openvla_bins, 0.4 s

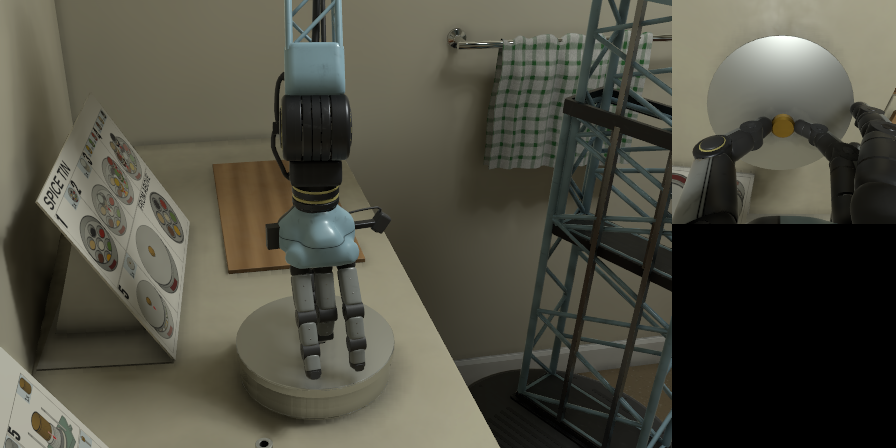R -27 132 1073, -1 90 43, 27 42 -87, 27, tips 0 -28 175, 30 95 176, 0 23 177, -30 106 172. Camera 711, 2 -88 -47

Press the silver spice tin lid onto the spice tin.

128 135 132 128 128 128 20 128 129 127 128 128 128 128 128 127 128 128 128
